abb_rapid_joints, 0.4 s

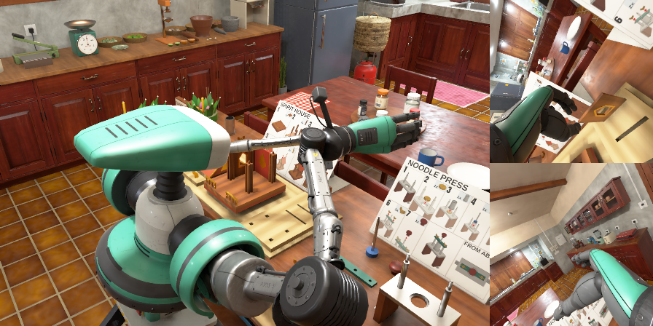R joints 12 118 37 132 52 -66 151, 478 -234 597, 90 38 -20, 43 -86 29, 96, tips 15 -12 123, 21 106 124, 4 106 125, -13 107 122, -28 104 102. L joints 86 21 -72 63 37 -78 30, 702 175 182, 2 38 -92, -100 5 0, 23, tips 15 -28 125, 23 -66 126, 7 -66 126, -10 -40 66, -22 -39 59. Torso joints 253. Base. Camera -274 -742 986, 50 70 -51, 82 -58 0
T_ROB_R: MoveAbsJ [12.1,117.6,36.9,132.2,51.9,-66.5,150.8], vmax, fine, tool0;
T_ROB_R: g_MoveTo 96.0;
T_ROB_R: Set_thumb [14.9,-12.0,123.1];
T_ROB_R: Set_index [21.1,105.6,124.2];
T_ROB_R: Set_middle [3.9,106.3,125.3];
T_ROB_R: Set_ring [-12.5,106.7,121.6];
T_ROB_R: Set_little [-28.1,104.4,102.2];
T_ROB_L: MoveAbsJ [86.1,21.4,-71.8,62.9,36.6,-78.4,29.6], vmax, fine, tool0;
T_ROB_L: g_MoveTo 22.9;
T_ROB_L: Set_thumb [14.9,-27.8,124.9];
T_ROB_L: Set_index [23.4,-65.7,125.8];
T_ROB_L: Set_middle [6.8,-65.9,125.8];
T_ROB_L: Set_ring [-9.7,-40.2,65.8];
T_ROB_L: Set_little [-21.5,-39.4,59.1];
Set_torso [253.1];
Set_base [0.0,0.0,0.0];

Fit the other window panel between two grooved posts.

T_ROB_R: MoveAbsJ [12.2,117.6,37.0,132.2,52.0,-66.4,150.7], vmax, fine, tool0;
T_ROB_L: MoveAbsJ [86.6,13.4,-73.1,52.6,34.1,-78.6,33.9], vmax, fine, tool0;
T_ROB_L: Set_middle [6.8,-65.5,125.8];
T_ROB_L: Set_ring [-9.8,-40.2,65.9];
T_ROB_L: Set_little [-21.4,-39.4,59.1];
